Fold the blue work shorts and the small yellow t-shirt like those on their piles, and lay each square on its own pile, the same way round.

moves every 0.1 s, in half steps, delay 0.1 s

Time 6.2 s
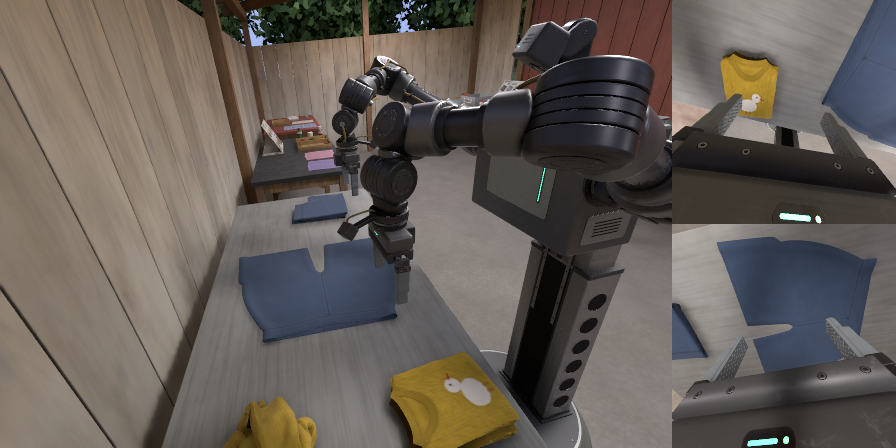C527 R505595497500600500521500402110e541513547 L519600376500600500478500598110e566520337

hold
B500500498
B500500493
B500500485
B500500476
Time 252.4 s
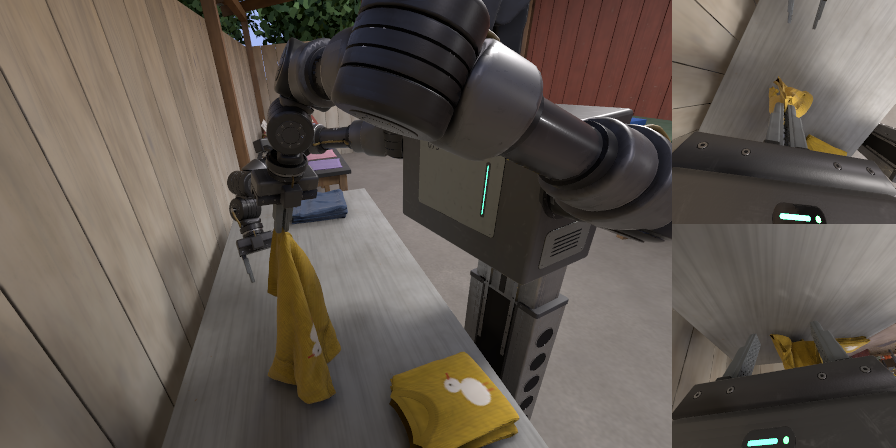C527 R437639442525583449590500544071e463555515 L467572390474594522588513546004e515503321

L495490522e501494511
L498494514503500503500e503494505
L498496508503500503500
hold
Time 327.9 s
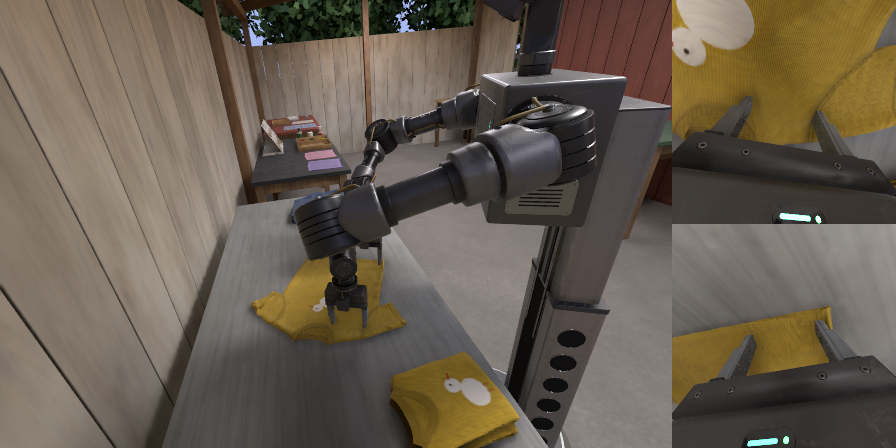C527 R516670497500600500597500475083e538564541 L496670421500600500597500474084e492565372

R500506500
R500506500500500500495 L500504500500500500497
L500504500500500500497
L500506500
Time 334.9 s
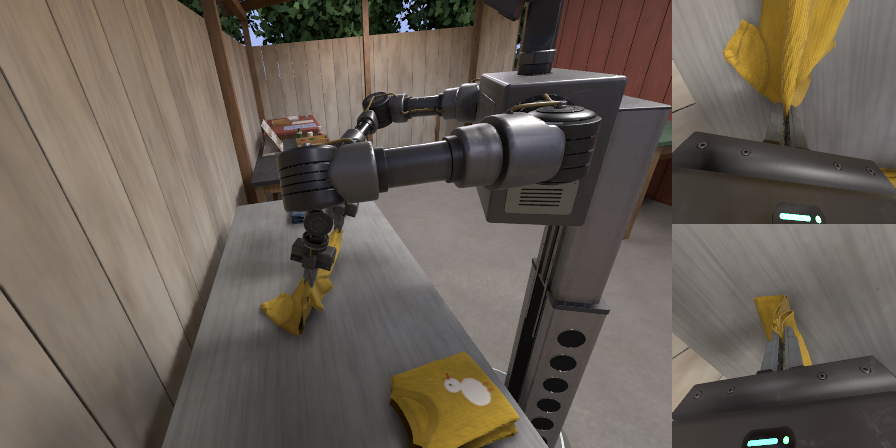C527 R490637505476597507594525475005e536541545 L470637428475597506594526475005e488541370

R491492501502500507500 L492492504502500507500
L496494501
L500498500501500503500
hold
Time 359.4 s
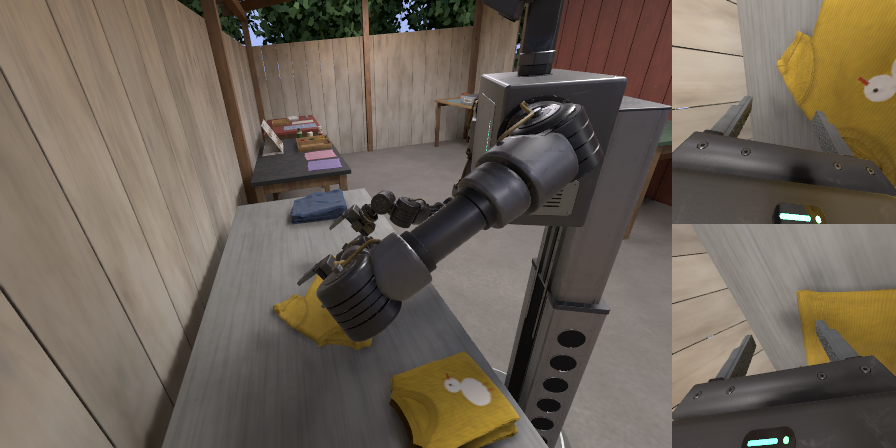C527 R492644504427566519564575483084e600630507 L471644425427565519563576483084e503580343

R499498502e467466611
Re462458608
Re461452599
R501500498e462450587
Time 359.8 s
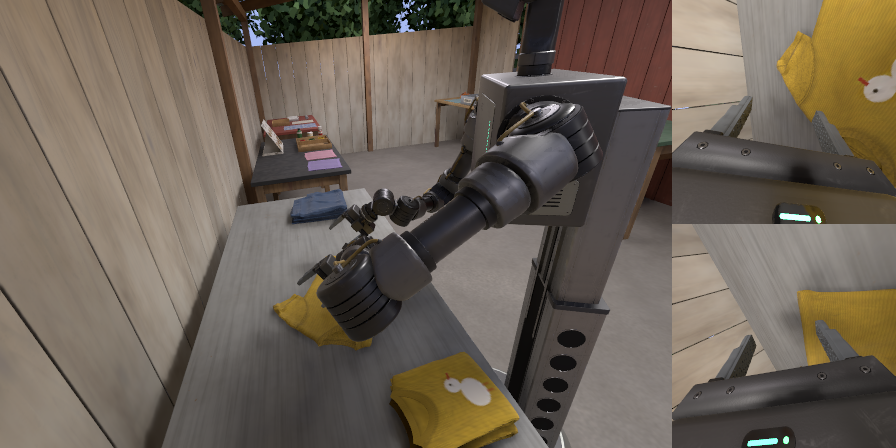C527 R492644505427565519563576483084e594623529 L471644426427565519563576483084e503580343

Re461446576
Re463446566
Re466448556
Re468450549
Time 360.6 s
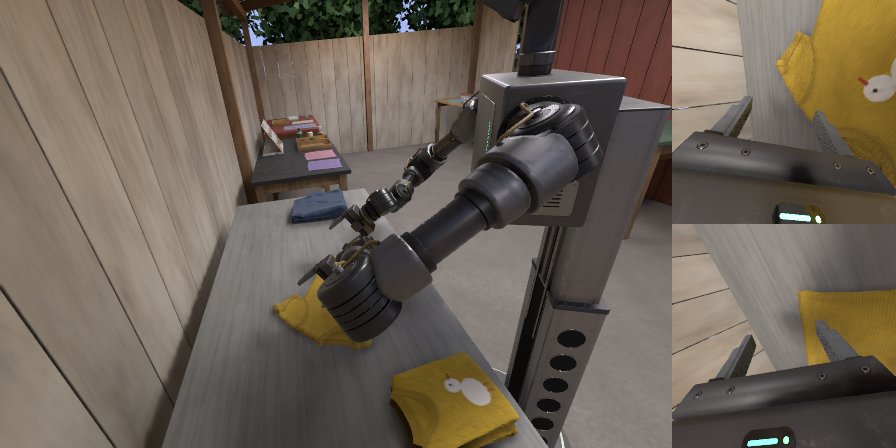C527 R492644505427565519563576484084e577600555 L471644425427565519563576483084e503580343

Re472460516
Re470462514
Re468464509
Re467464504
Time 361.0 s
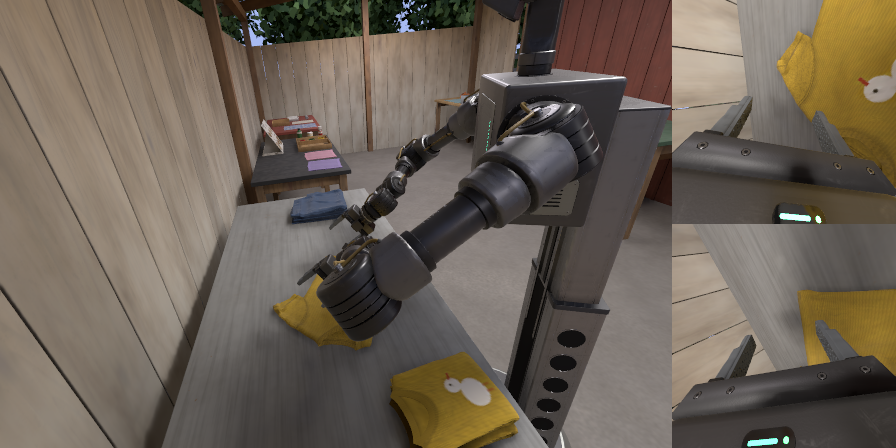C527 R492643505427565519563576484084e570591560 L471644426427565519563576483084e503580343

Re470468501
R502502501
R502502501
hold
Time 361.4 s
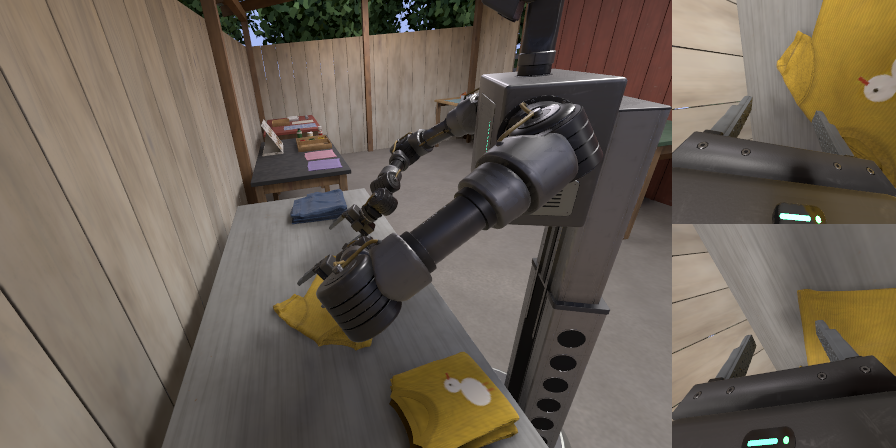C527 R492644504427565519563576484084e564584560 L471644425427565519563576483084e503580343

hold
Le494494505
Le484480516
Le475466526
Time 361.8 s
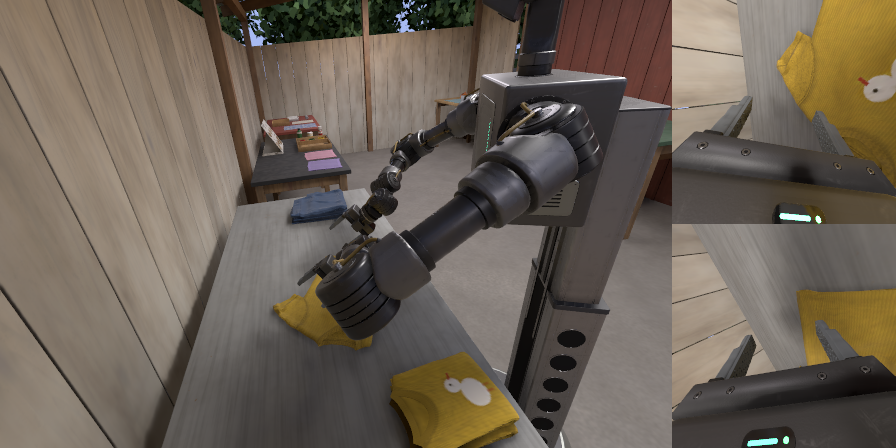C527 R492644504427566519563575483084e564584560 L471644425427565519563576483084e503579344

Le473460533
Le473460538
Le474458544
Le474458548
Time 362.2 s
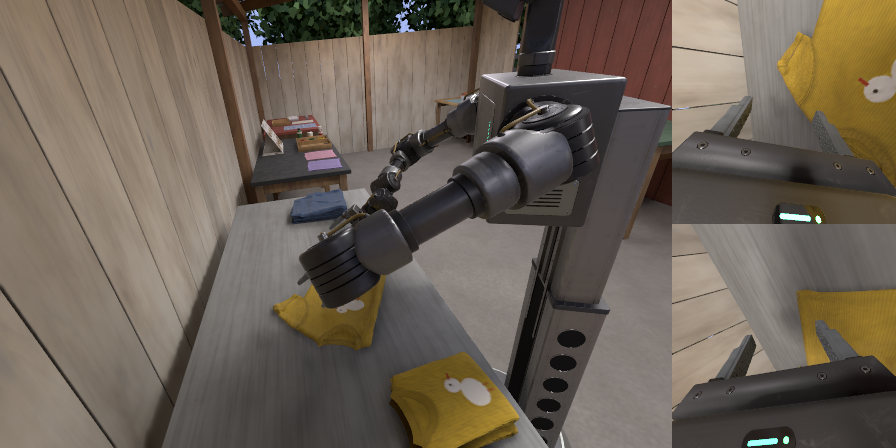C527 R492644504427566519564575483084e564584560 L471644426426565520563576483084e497571350

Le477456554
Le479452560
Le483454562
Re478476497
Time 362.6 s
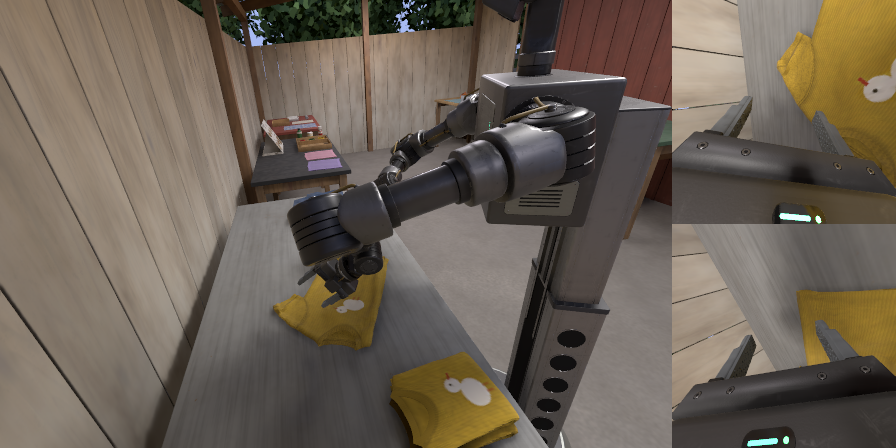C527 R492644504427566519564575483084e564584560 L471644426426565520563576483084e491560362

Re460458494
Re453452489
Re455458484
Re454456479 Le499498502
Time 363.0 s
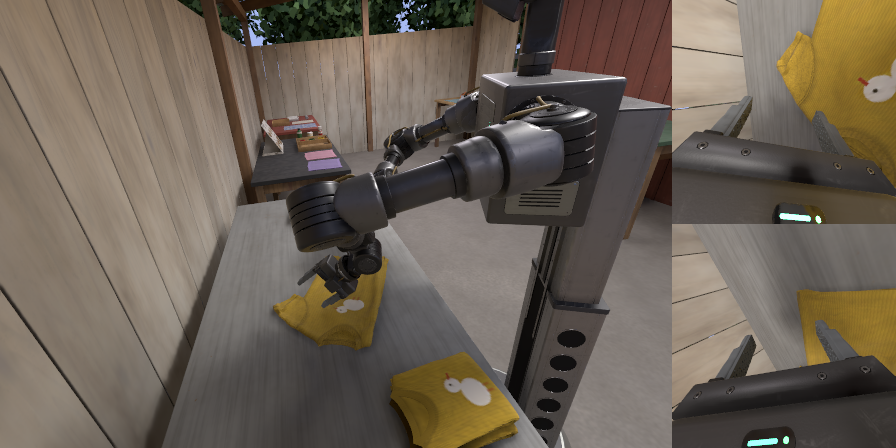C527 R492643504427565519563576483084e557577559 L471644425427565519563576483084e490557367

Re452450474
Re451448468
R500502500e449448461
Re447444454
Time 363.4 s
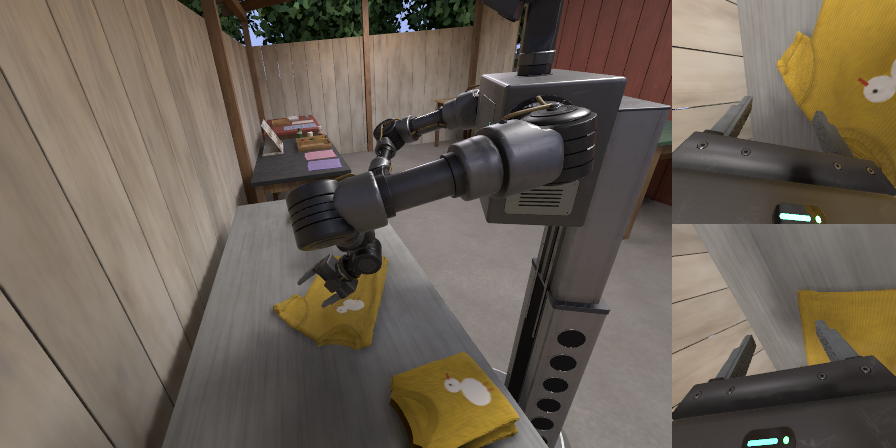C527 R492644505427565519563576483084e547566554 L471644426427565519563576483084e490557367

R500500500501500498500e454446452 L499500497499500497500
R502500501498500487500e472458475 L500500500496500486500
R502502501494502473500 L504500501493500475500
R501500503491502468500 L502496501493500470500
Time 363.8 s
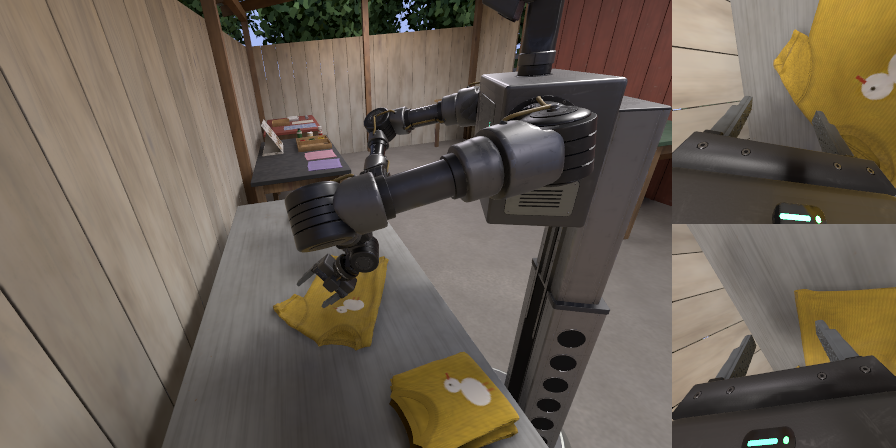C527 R492644504431570518568571483084e538555545 L471644425431570518568571482084e490556366

R501496503491500468500 L500494500491500468500
R498490499491500468500e495462503 L500492500491500468500
R498488499492500466500e494464498 L498488499491500468500
R496486499492500466500e493464496 L498486499491500468500
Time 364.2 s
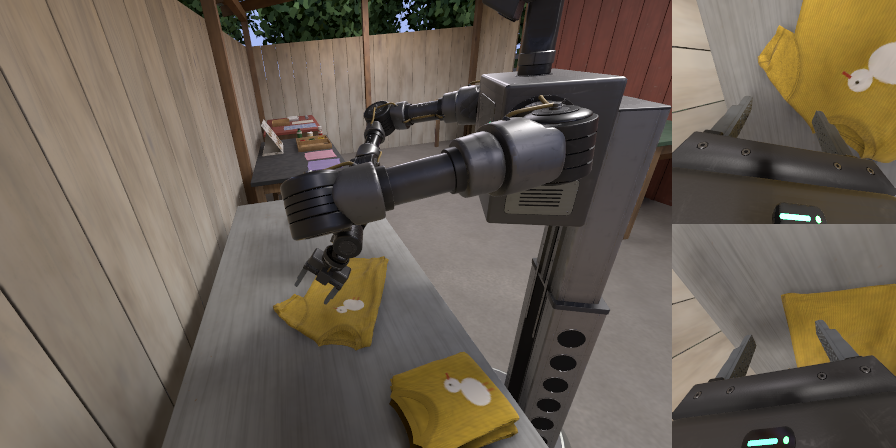C527 R492642505450585513583552478084e538549547 L471643426449585513582553478084e489551365

R498486499491500468500 L498486499491500468500
R498486499491500470500 L497486501491500468500
R499486502493500468500 L497486501491500468500
R500488500491500468500 L499486502492500466500
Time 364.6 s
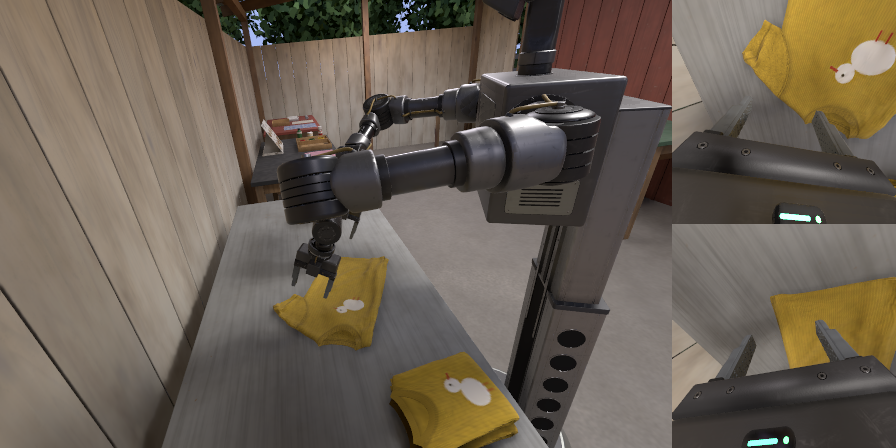C527 R491640505471595508592530476084e536543546 L470640425470595508592531475084e488545366

R501490498491500468500 L502488501492500466500
R503492499491500468500e482482471 L503492499491500468500
R505494497493500470500 L506496500493500470500
R504496499496500480500 L504498499495500482500
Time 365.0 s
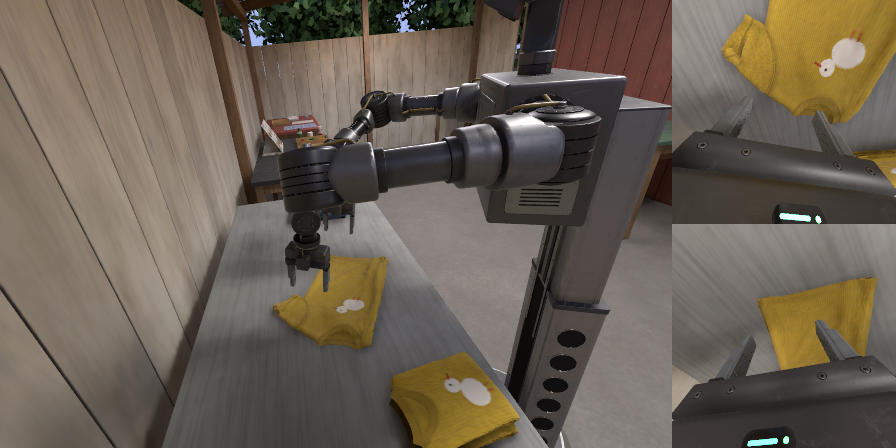C527 R492638505494600502597506475084e534539542 L471637426494600502596506474084e488542371

L503498499498500493500
hold
hold
hold
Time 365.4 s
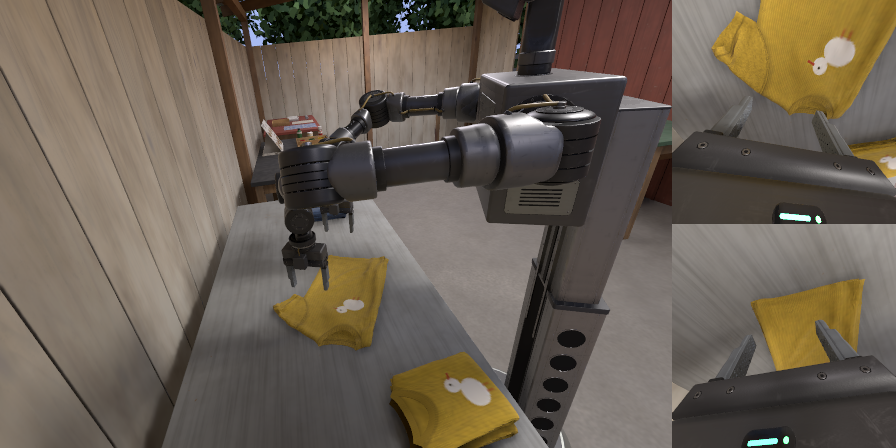C527 R492637504500600500597500475084e532539539 L471637425500600500597500474084e488542373

R503500499 L503500499 B501500500
R505500497 L507502498 B503500500
R509500497 L509500497 B505500500
R514500496 L514500496 B507500500
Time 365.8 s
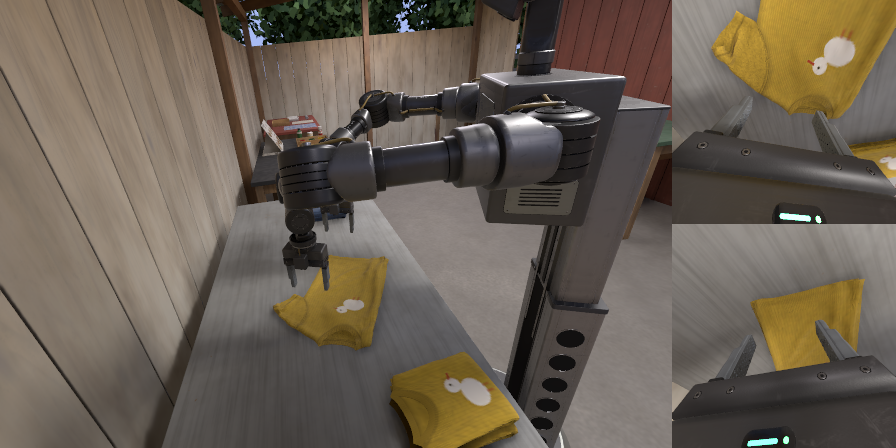C527 R492637504500600501597500475084e532539539 L471637425500600500597500474084e487542373

R518500495 L516500495 B509500500
R520500496 L521502494 B511500500
R523502495 L523500495 B512500500
R528502492 L527500494 B513500500
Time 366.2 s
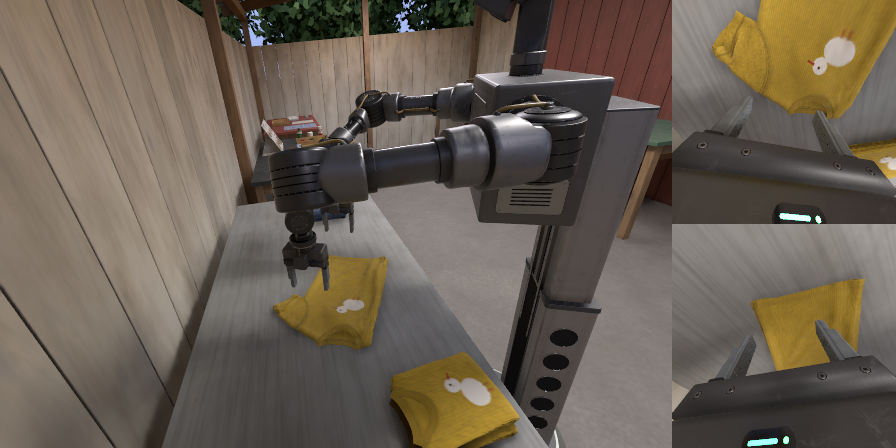C527 R492637504500600501597500475084e529539542 L471637425500600500597500474084e484542372

R530500491 L530500493 B515500500
R530498493 L530500491 B516500500
R530500493 L530500491 B516500500
R530502493 L530500491 B516500500
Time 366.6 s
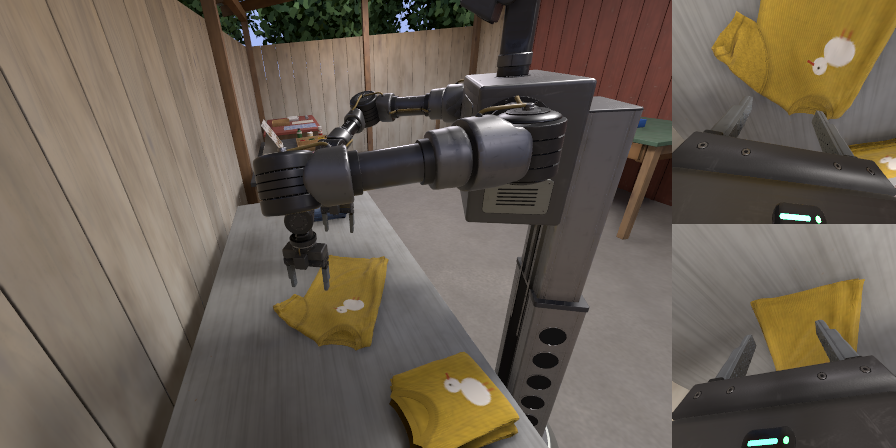C527 R492637504500600501597500475084e525539546 L471637425500600500597500474084e478542371

R532500491 L532500491 B516500500
R532498491 L532500493e500498494 B516500500
R530500491e505494506 L530500493e500492494 B515500500
R528500492 L528498492e500496494 B514500500
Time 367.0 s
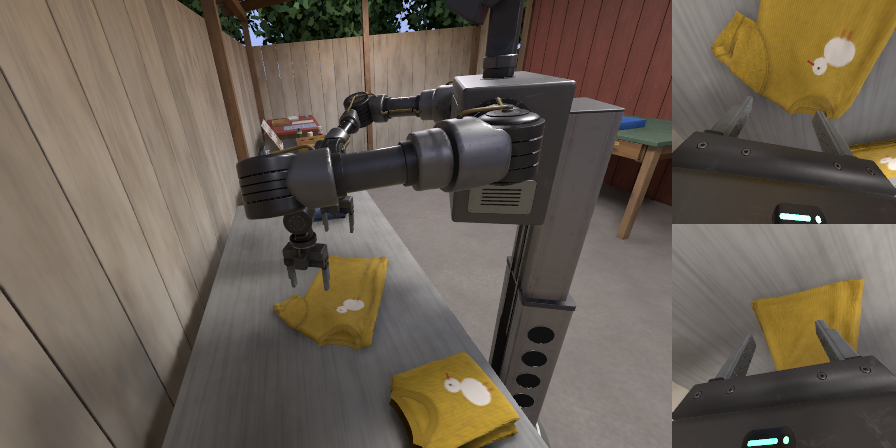C527 R492637504500600501597500475084e519540550 L471637425500600500597500474084e472543370

R525500493 L526498491 B513500500
R523498493 L523500493 B512500500
R521498494 L521500494 B511500500
R516500495 L518500495 B508500500
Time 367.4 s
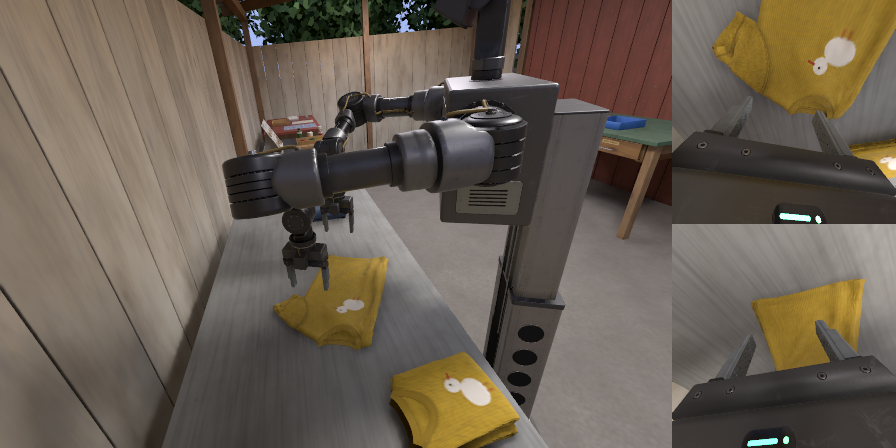C527 R492637504500600501597500475084e514539552 L471637425500600500597500474084e466543371

R514500496 L513500498 B506500500
R511500497 L509500497 B505500500
L507498498
R503500499
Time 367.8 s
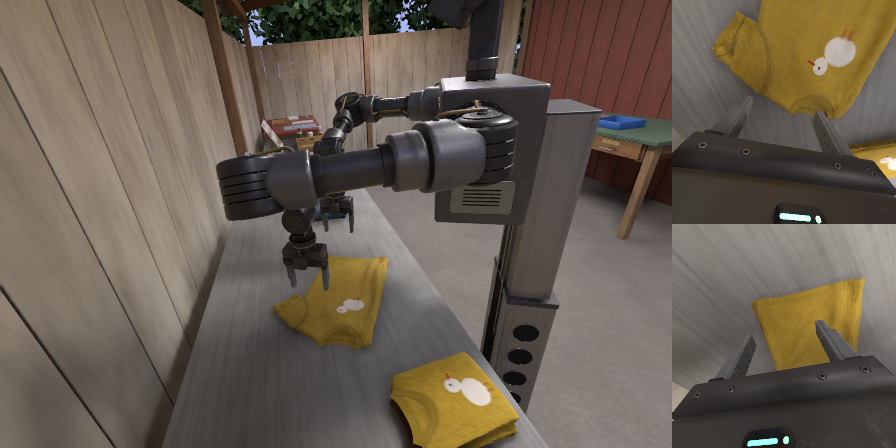C527 R492637504500600501597500475084e512539554 L471637425500600500597500474084e463543371

hold
hold
hold
hold
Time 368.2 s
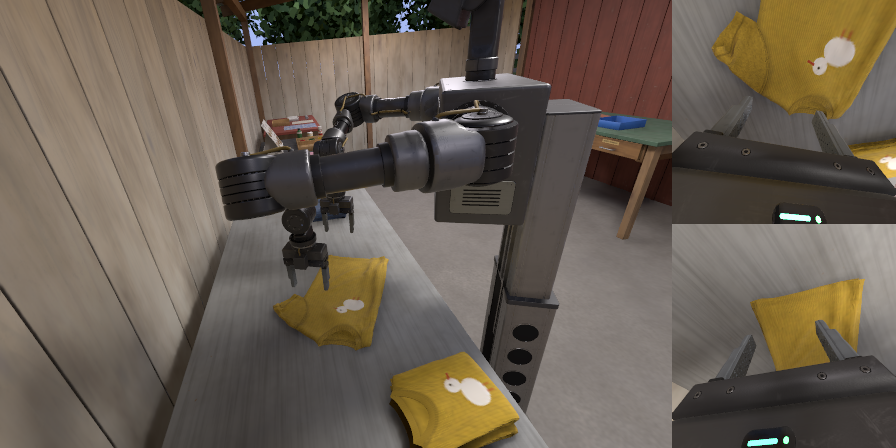C527 R492637504500600501597500475084e511540554 L471637425500600500597500474084e463543371

hold
R500508500e500508500 L500508500e500508500
R500522500e500522500 L500522500e500522500
R502538501e500538500 L500538500e500538500
R500550500e500548500 L500550500e500548500
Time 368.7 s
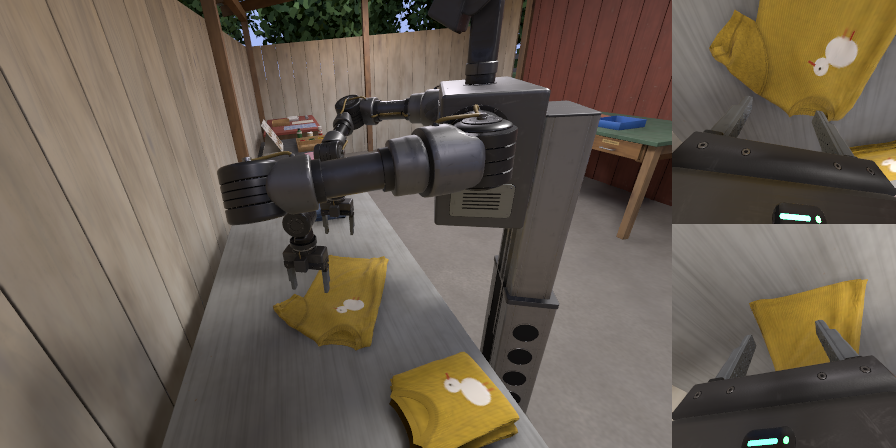C527 R492641504500600501597500475084e511542554 L471640425500600500597500474084e463545371

R500554500e500554500 L500554500e500552500
R500552500e500550500 L500552500e500550500
R500548500e500548500 L502548501e500548500
R500544500e500546500 L502544501e500546500
